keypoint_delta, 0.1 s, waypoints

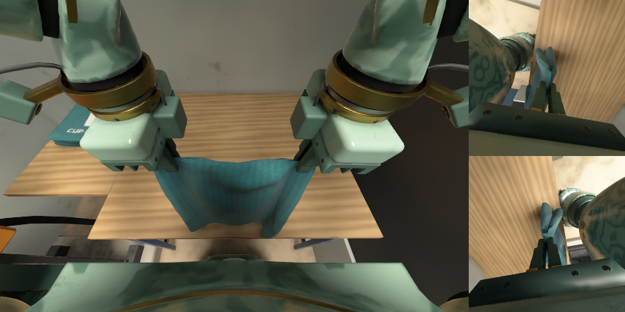R 111 211 137, -2 100 6, -1 6 -100, 6. L -102 213 139, 1 100 5, 0 -5 100, 7. Base. Head 0 55. Camera 565, 0 82 57, 100 0 0

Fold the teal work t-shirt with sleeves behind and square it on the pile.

R500526526500499504500500495 L500526525500500498500500507 E503496
